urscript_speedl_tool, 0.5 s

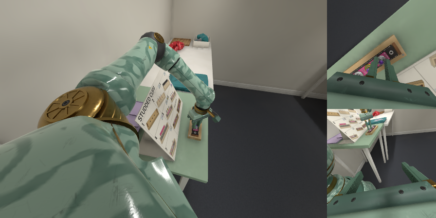R 287 498 -165, -4 42 91, 100 -3 6, 110. L 181 526 403, 0 100 0, -91 0 -42, 20. Base. Head 60 45. Camera 568, 0 70 71, 100 0 0

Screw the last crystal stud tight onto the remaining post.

speedl(in_tool([0.000, 0.000, 0.000, 0.00, 0.00, 0.00]), a=5) # right
rq_move(0) # right
speedl(in_tool([0.000, 0.000, 0.002, 0.00, 0.00, -0.49]), a=5) # left
rq_move(255) # left
set_base([0.000, 0.000, 0.000])
set_head([0.00, 0.00])
